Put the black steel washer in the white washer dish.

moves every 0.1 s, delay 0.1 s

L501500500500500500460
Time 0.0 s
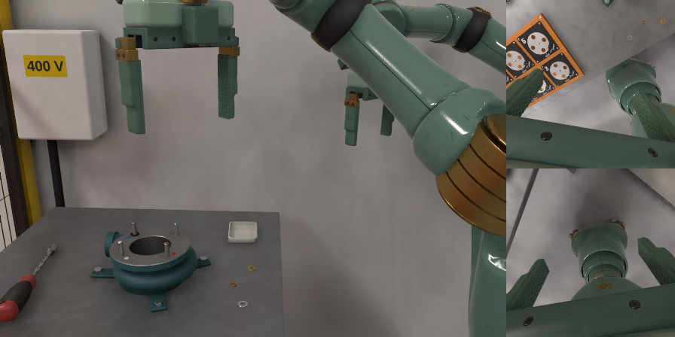C518 R556553461500600501573500568110e615502500 L479528372500600501573499569110e530498417

L498503503500500500460
R501499499 L494507510500500500460
L490513517500500500460
L487518524500500500464
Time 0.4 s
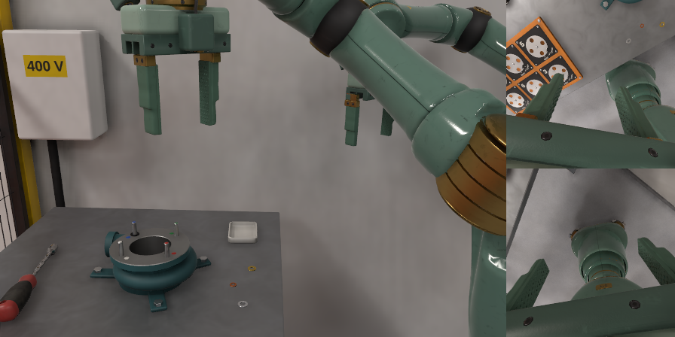C518 R556553461500600501573499568110e615502500 L477530375500600500573499569049e529500418

R500500500 L484522529
L482526533
L480527535
L480527536
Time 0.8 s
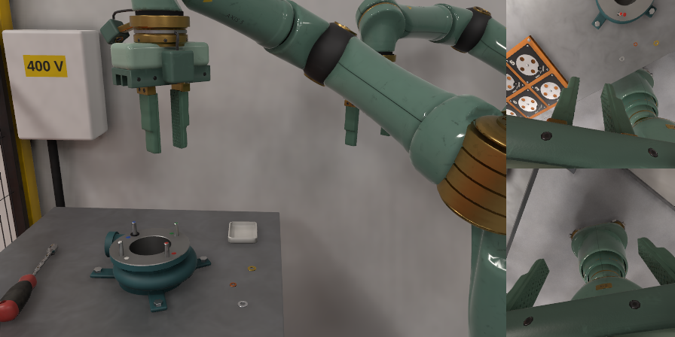C518 R556553461500600501573500568110e615502500 L470541389501600500573499569028e528511423

L480527535
L480527536
L480527536
L480527535e493525499
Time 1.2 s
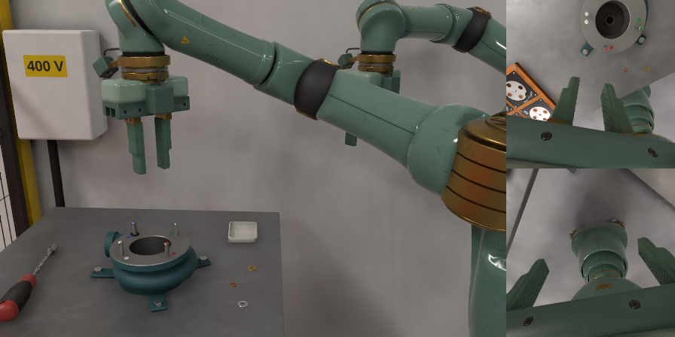C518 R556553461500600501573500568110e615502500 L461553405501600500573499569028e524524425

L480528534501500502500e491524497
L480528534e489526494
L481530533e486527491
L482534531e487525490
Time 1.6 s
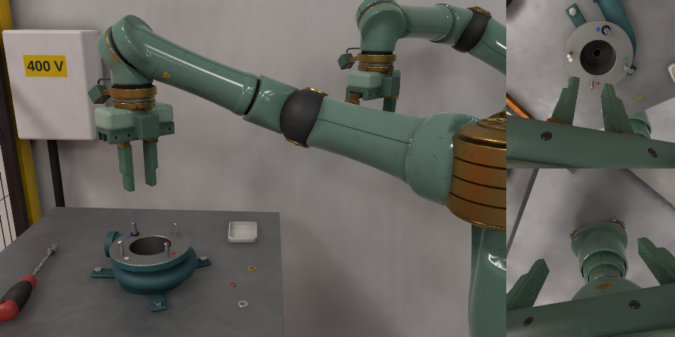C518 R556553461500600501573500568110e615502500 L452566420500600500573500569028e520536423

L486533525e490522491
L490529518
L493522512
L496514507
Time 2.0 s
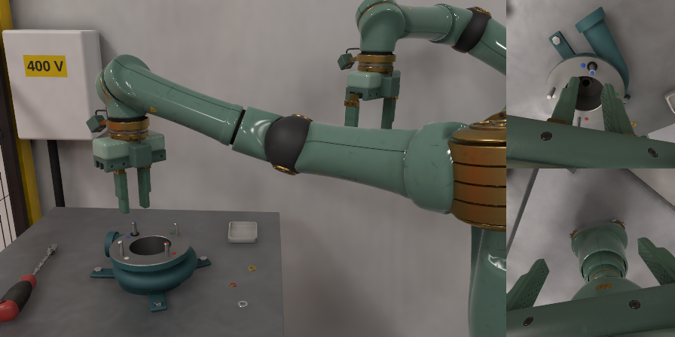C518 R556553461500600501573500568110e615502500 L446581430501600500573500569028e515545419

L498507503
L499503501
hold
hold
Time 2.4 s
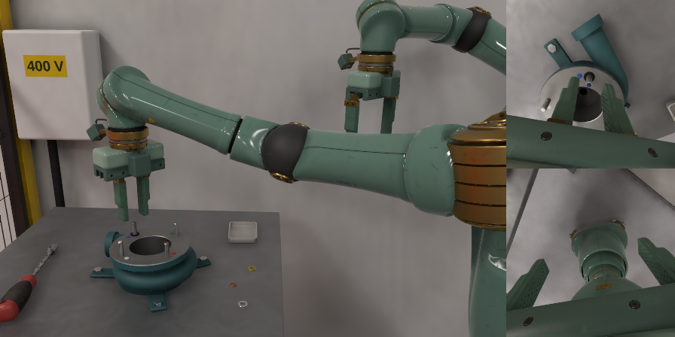C518 R556553461500600501573500568110e615502500 L445584432500600500573500569028e514548417

hold
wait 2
L501498499
hold
L500498500
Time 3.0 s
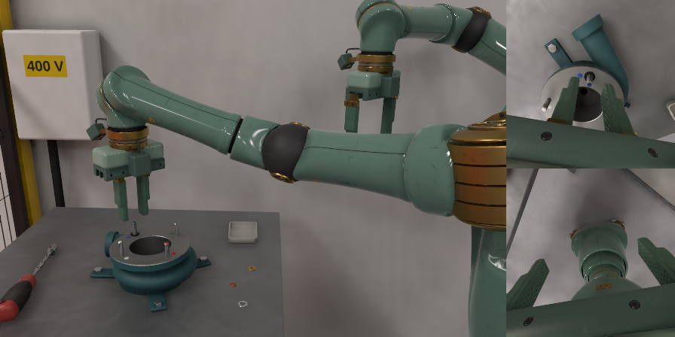C518 R556553461500600501573500568110e615502500 L445583431500600500573500569028e514548418

hold
hold
L501500499
L501501498499500500500
L502503498
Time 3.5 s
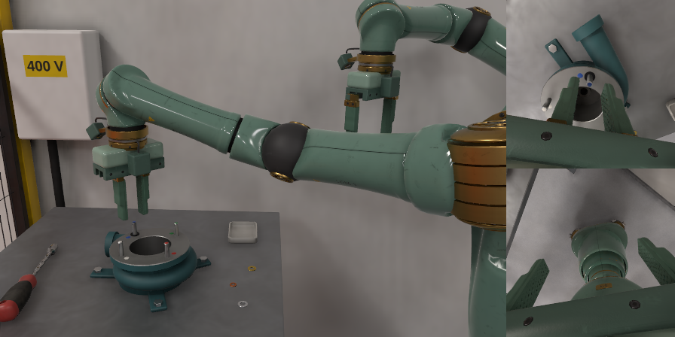C518 R556553461500600501573500568110e615502500 L445583431500600500573500569028e514548418

L501504498
L501504498
L501504498
L501505499
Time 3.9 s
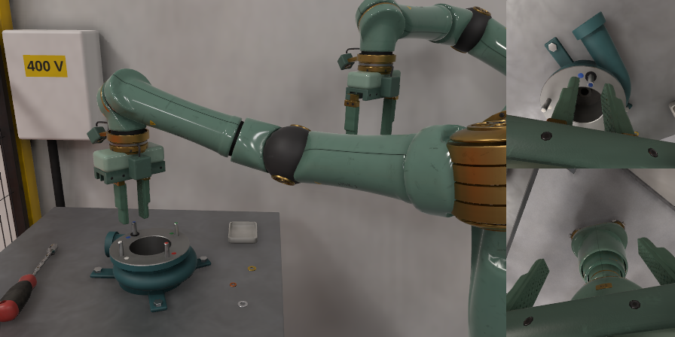C518 R556553461500600501573500568110e615502500 L446585431500600500573500569028e514549418

L500505500
L500505500
L501505499
L501505499
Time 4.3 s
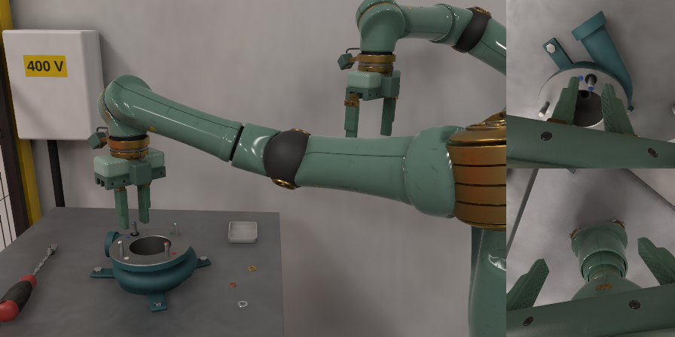C518 R556553461500600501573500568110e615502500 L446588431500600499573501569028e514551417

L500505500
L500505500
L500505499
L501505499
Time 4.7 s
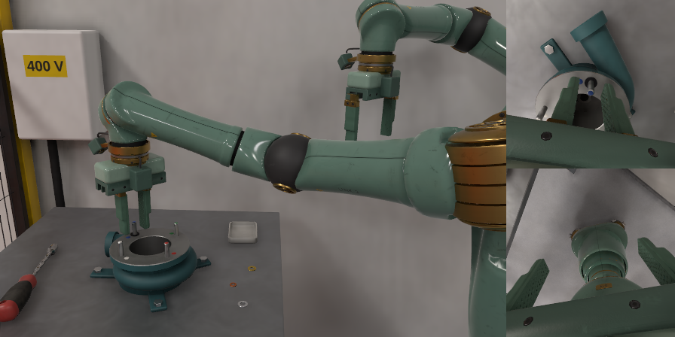C518 R556553461500600501573500568110e615502500 L446590431500600499573501569028e515553417

L501504500
L500504500
L500505499
L500499500
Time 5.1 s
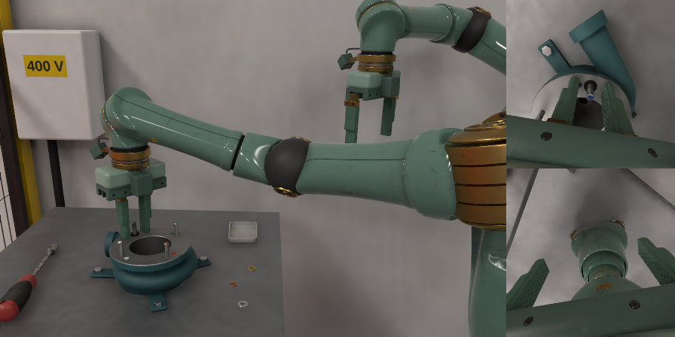C518 R556553461500600501573500568110e615502500 L446592431500600500573500569029e515554417

L500499499
hold
hold
hold
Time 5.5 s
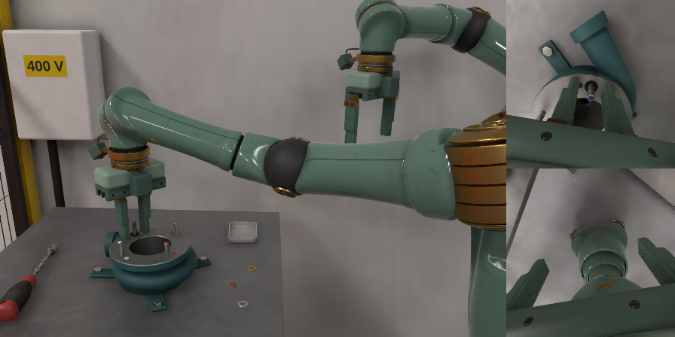C518 R556553461500600501573500568110e615502500 L446592431500600500573500569028e515554417

hold
L501500500
L501500500500500500482
hold
hold
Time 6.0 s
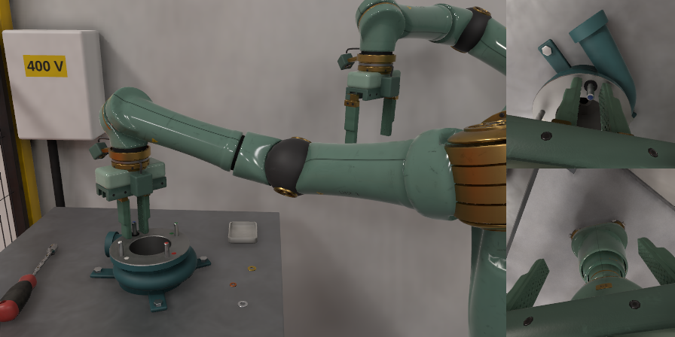C518 R556553461500600501573500568110e615502500 L446592431500600499573501569015e515554417

L500500500500500500494
L500500500500500500494
hold
hold
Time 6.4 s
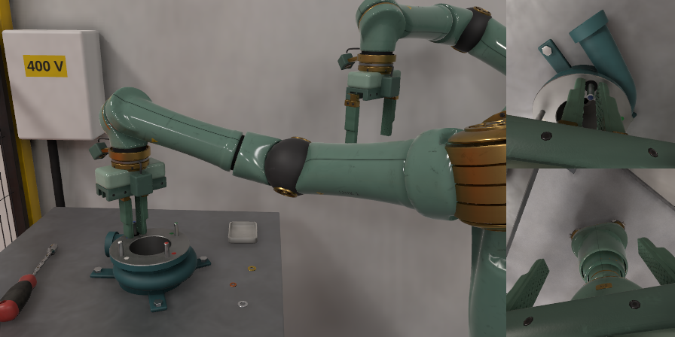C518 R556553461500600501573500568110e615502500 L446592431500600499572500569015e515554417

hold
hold
L500498499
L500496499
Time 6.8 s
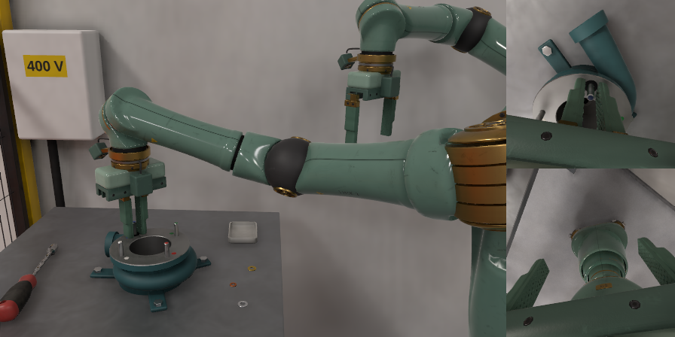C518 R556553461500600501573500568110e615502500 L446592431500600499573500569015e515554417

hold
hold
L499500498
L498501497500500500509
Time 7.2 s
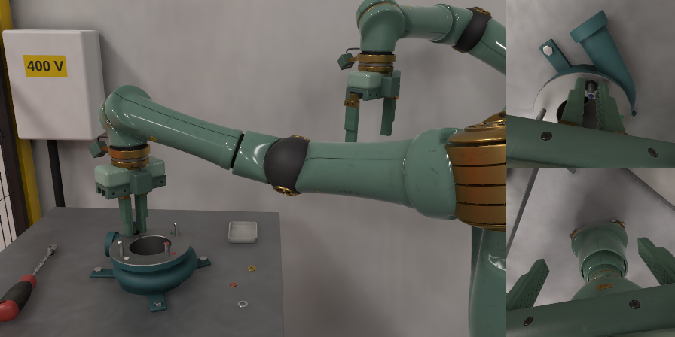C518 R556553461500600501573500568110e615502500 L446591431500600499573500569015e515554417

L498502497
L498502497
hold
L498501497499500500490
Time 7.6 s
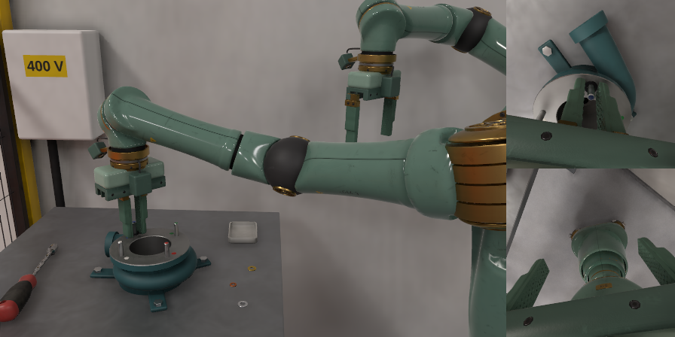C518 R556553461500600501573500568110e615502500 L446592431501600500573500569015e514554417

L500501498
L501500499
L501497500
L501493499
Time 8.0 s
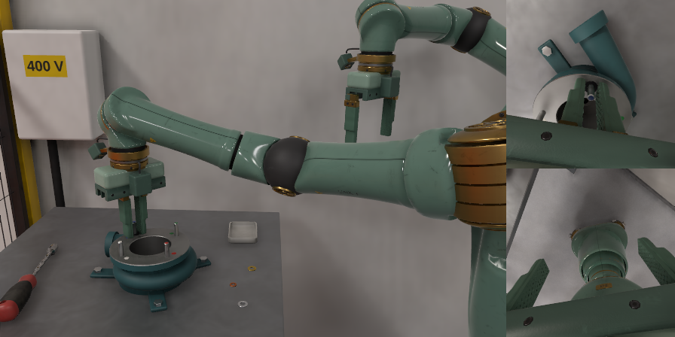C518 R555553461500600501573500568110e615502500 L446592431501600500573500569015e514554417

L501488499
L500484499
L501481499
L501481499
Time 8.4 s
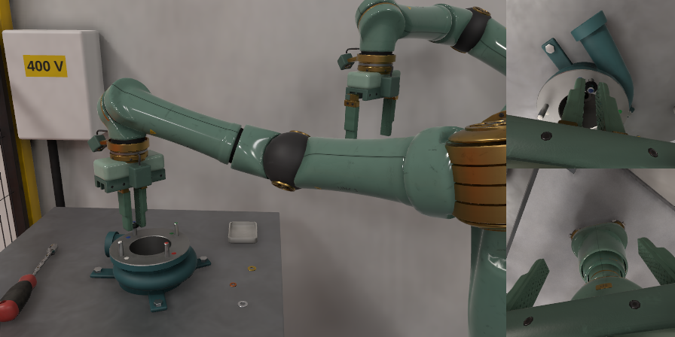C518 R556553461500600501573500568110e615502500 L446588431500600499573500569015e514551417

L501488499
hold
L500500500
hold
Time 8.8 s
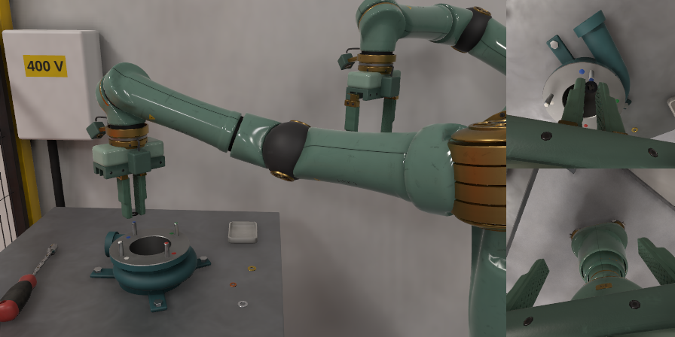C518 R556553461500600501573500568110e615502500 L446582430501600499573500569015e514548418

hold
Le504492504
L500499499e507483507
Le507480507
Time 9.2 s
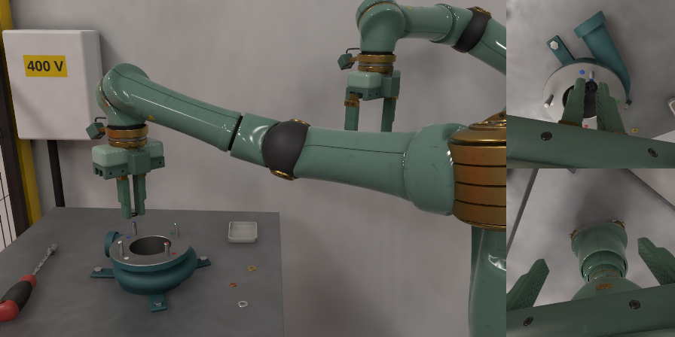C518 R556553461500600501573500568110e615502500 L446583430501600499573500569015e514546418

Le507479506
Le506477505
Le505476503
Le504476501
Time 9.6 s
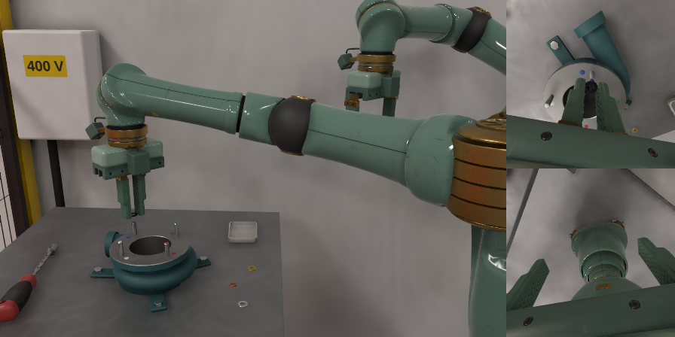C518 R556553461500600501573499568110e615502500 L446583430501600500573500569015e517537421

L500498499500500501500e502475499
L500499499e501477498
Le499478496
L501499500e499479495
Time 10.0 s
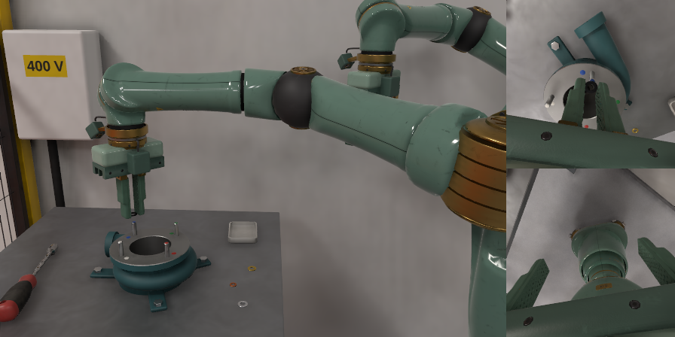C518 R556553461500600501573500568110e615502500 L446583430500600500573500569015e518526421

L507498504499498499500e502482497
L515498509499495498500e508490503
L524498515498493497500
L531497520498491496500
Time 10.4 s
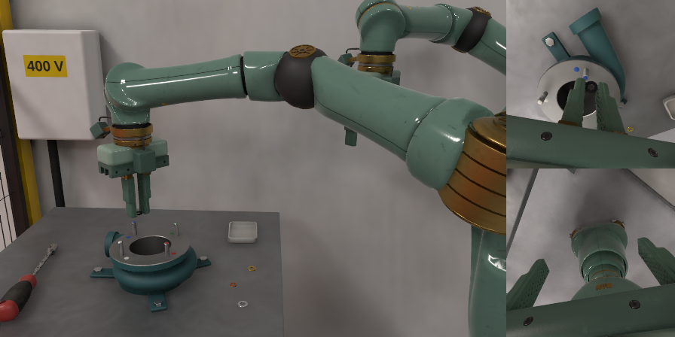C518 R556553461500600501573499568110e615502500 L449583433501600499570500571015e519519420

L537497524497490496500
L541497527497490495500
L543498528498490495500e525490509
L543498528498491495500e519473500
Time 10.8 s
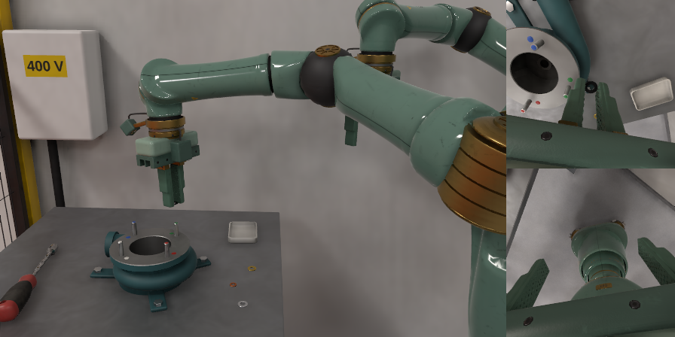C518 R556553461500600501573499568110e615502500 L464581443508600495559499581015e530520427

Re500500500 L543501527498491496500e513471496
Re500500500 L542507528498490496500e509480496
L538519526498490495500e504494499
L531530521498490495500e499508503
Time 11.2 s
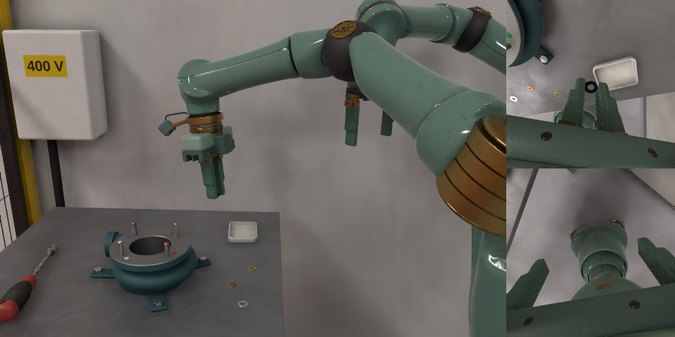C518 R556553461500600501573499568110e615502500 L483583456515599493546499589015e537509427

L521534513498490495500e496515503
L512532507498490496500e496521505
L506524503499492497500e496519505
L503516500499493497500e497516503
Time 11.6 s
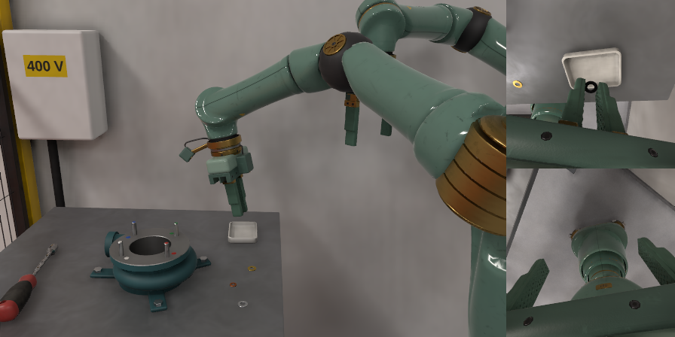C518 R556553461500600501573500568110e615502500 L493597462523597492532500595015e536516428

L501508499e496508501
Le499503501
hold
hold
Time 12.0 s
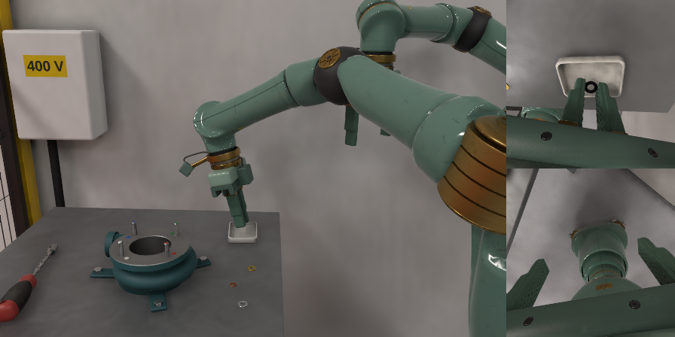C518 R556553461500600501573500568110e615502500 L494601462526596493526500597015e535520429

hold
L500501500
L500503500
L500504500
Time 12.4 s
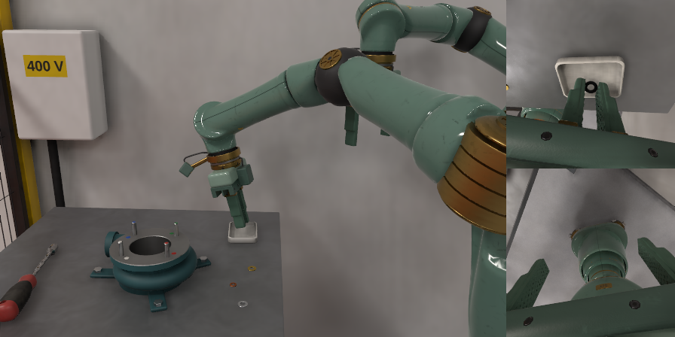C518 R556553461500600501573500568110e615502500 L494602463526596493526500596015e535520429

L500503500
L500504499
L500505499
L501505500
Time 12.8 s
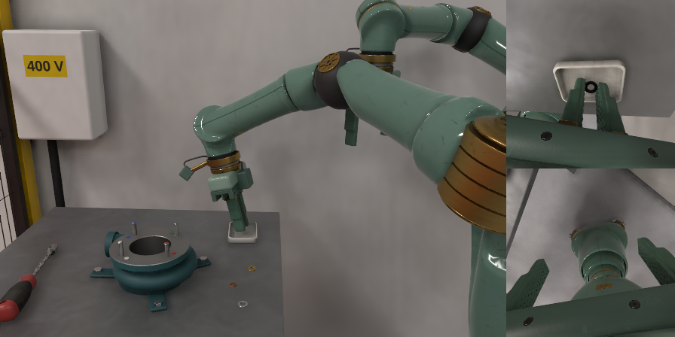C518 R556553461500600501573500568110e615502500 L494604463526596493526500596015e535521429

L501505500
L500505500
L500504500
L501499499
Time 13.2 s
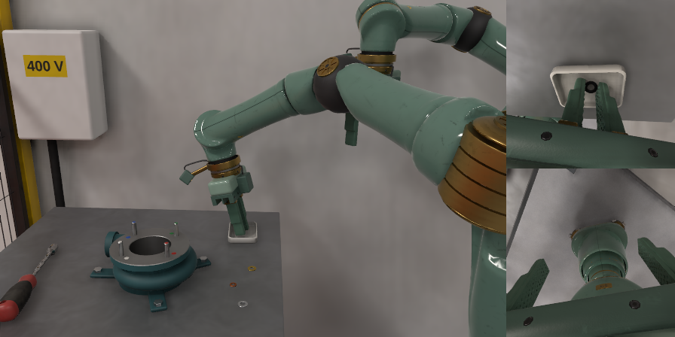C518 R556553461500600501573500568110e615502500 L494606463526596493526500596015e534523430

hold
hold
hold
hold
hold
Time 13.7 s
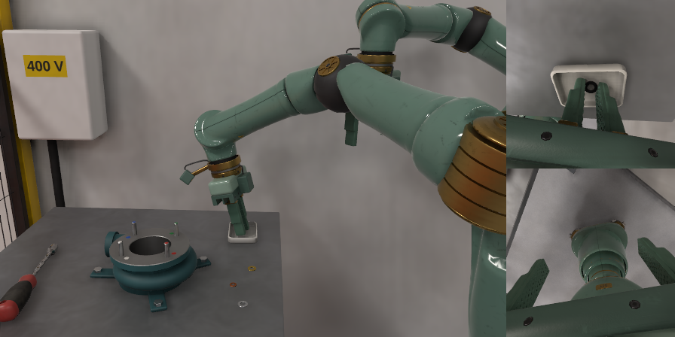C518 R556553461500600501573500568110e615502500 L494606463526596493526500596015e535523430

hold
L500499500500500500513
hold
hold
L500499499
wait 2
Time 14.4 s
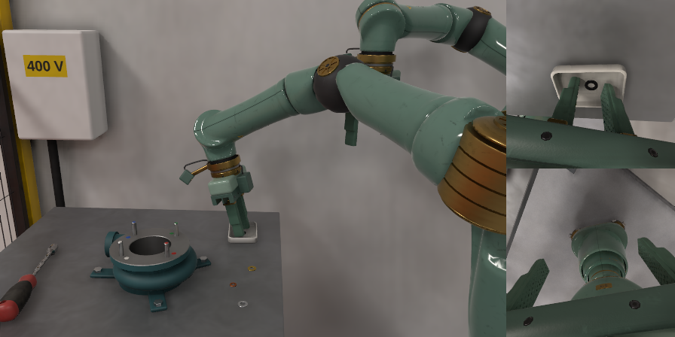C518 R556553461500600501573500568110e615502500 L494606463526596493526500596028e534523430

hold
L500492500
L500484500
L501475499e501483497
L501469499500500500515
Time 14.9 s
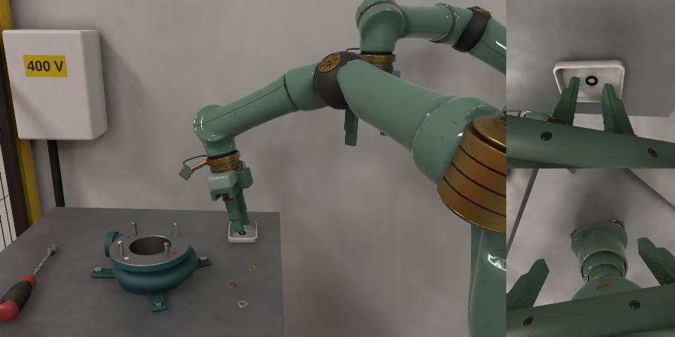C518 R556553461500600501573500568110e615502500 L494602463526596493526500597028e535521429

L501466499
L501467500500500500518
L500474500
L500481500
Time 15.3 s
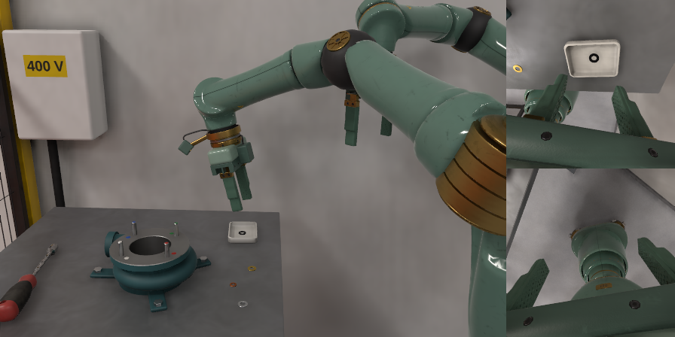C518 R556553461500600501573500568110e615502500 L494588463526596493526500597058e537513428

L501490499
hold
hold
L500499500
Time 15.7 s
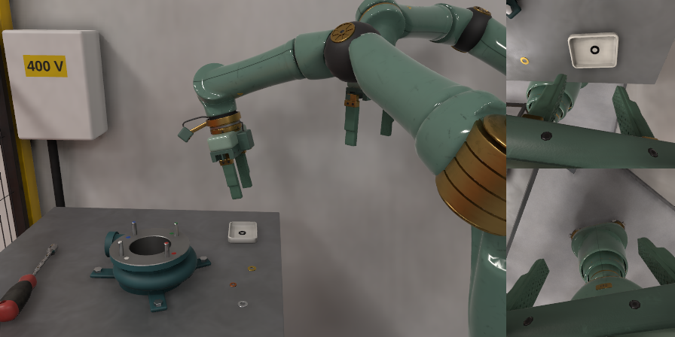C518 R556553461500600501573500568110e615502500 L494583463526596493526500596058e538510427

hold
hold
hold
hold
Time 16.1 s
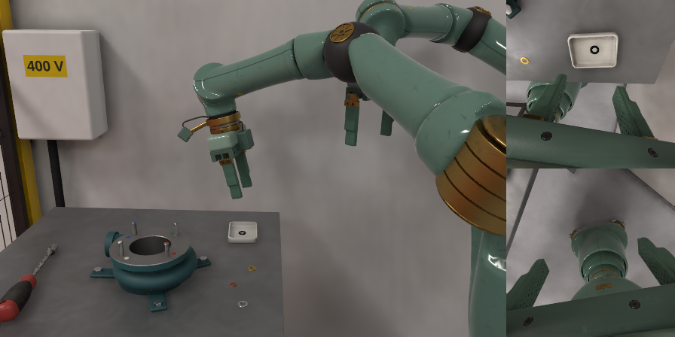C518 R556553461500600501573500568110e615502500 L494583463526596493526500596058e538510427

hold
hold
hold
hold
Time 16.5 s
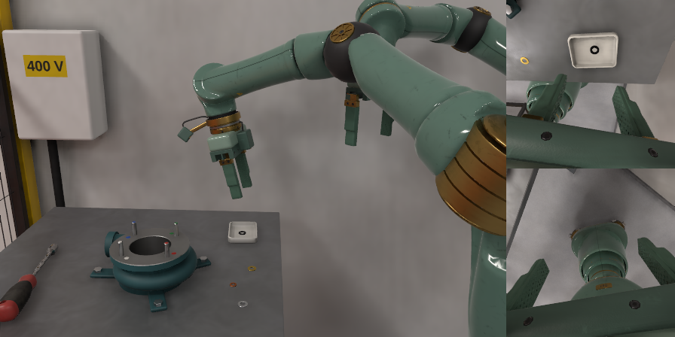C518 R556553461500600501573500568110e615502500 L494583463526596493526500596058e538510427

done
